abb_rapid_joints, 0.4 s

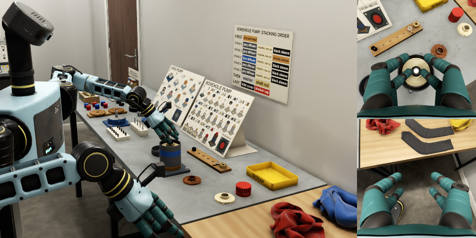R joints 84 96 -75 127 -93 57 -76, 476 -329 240, 60 22 -77, 34 -94 0, 56, tips 19 -36 131, 19 36 131, -19 36 131, -19 -36 131. L joints 82 115 -95 124 -104 39 -74, 422 482 142, 64 1 -77, 2 -100 0, 28, tips 19 22 131, 19 -22 131, -19 -16 131, -19 15 131. Torso joints 697. Base. Camera 549 -1050 708, -6 95 -30, 100 7 0
T_ROB_R: MoveAbsJ [83.7,95.9,-75.1,127.1,-93.1,57.4,-76.0], vmax, fine, tool0;
T_ROB_R: g_MoveTo 56.5;
T_ROB_R: Set_thumb [18.6,-36.5,130.8];
T_ROB_R: Set_index [18.6,36.2,131.1];
T_ROB_R: Set_middle [-18.6,36.0,131.1];
T_ROB_R: Set_ring [-18.6,-36.4,131.1];
T_ROB_L: MoveAbsJ [82.3,115.0,-95.0,123.6,-104.1,39.0,-74.3], vmax, fine, tool0;
T_ROB_L: g_MoveTo 27.9;
T_ROB_L: Set_thumb [18.6,22.2,131.0];
T_ROB_L: Set_index [18.6,-21.9,130.7];
T_ROB_L: Set_middle [-18.6,-16.4,131.0];
T_ROB_L: Set_ring [-18.6,15.1,130.7];
Set_torso [696.9];
Set_base [0.0,0.0,0.0];

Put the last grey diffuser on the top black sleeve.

T_ROB_R: MoveAbsJ [83.7,95.8,-75.1,127.0,-93.1,57.4,-76.0], vmax, fine, tool0;
T_ROB_R: g_MoveTo 57.0;
T_ROB_R: Set_thumb [18.6,-36.7,130.8];
T_ROB_R: Set_index [18.6,36.9,130.8];
T_ROB_R: Set_middle [-18.6,36.9,130.9];
T_ROB_R: Set_ring [-18.6,-36.1,131.3];
T_ROB_L: MoveAbsJ [82.3,115.0,-95.0,123.5,-104.1,39.0,-74.3], vmax, fine, tool0;
T_ROB_L: g_MoveTo 28.3;
T_ROB_L: Set_thumb [18.6,22.3,130.5];
T_ROB_L: Set_index [18.6,-22.4,130.5];
T_ROB_L: Set_middle [-18.6,-23.4,131.3];
T_ROB_L: Set_ring [-18.6,23.4,131.2];
